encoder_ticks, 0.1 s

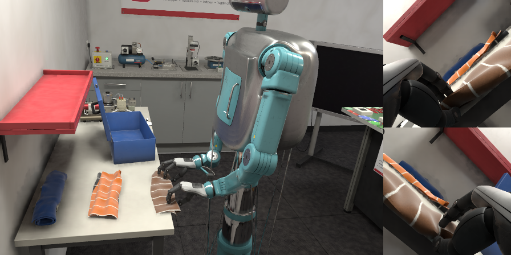R joints -1 12 -65 63 -95 -60 129, 325 -84 3, 66 2 -75, 75 2 66, 30, tips 16 32 122, 21 61 123, 4 92 125. L joints 14 18 -94 65 -72 -75 132, 327 102 2, 66 -3 -75, -75 3 -66, 15, tips 16 -34 122, 21 -63 124, 4 -65 124. Torso joints 539. Base. Camera 512 1192 768, -20 -91 -37, -98 19 6
2035,2188,1308,2760,966,1362,3515,30,16,32,122,21,61,123,4,92,125,2206,2256,977,2783,1230,1198,3555,15,16,-34,122,21,-63,124,4,-65,124,539,0,0,2048

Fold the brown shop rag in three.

2037,2192,1312,2773,973,1369,3503,23,16,34,122,21,57,123,4,88,125,2209,2257,979,2788,1229,1197,3550,9,16,-37,122,21,-58,124,4,-63,125,538,0,0,2048
